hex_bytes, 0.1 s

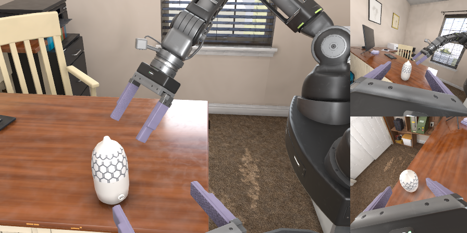R -107 418 685, -52 76 -39, -60 0 80, 110. L -20 353 363, -45 7 89, 89 3 45, 110. Camera 607, 0 50 87, 100 0 0

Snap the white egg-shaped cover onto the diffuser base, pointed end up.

7EC7FE7918008008000008028057FE800800800000
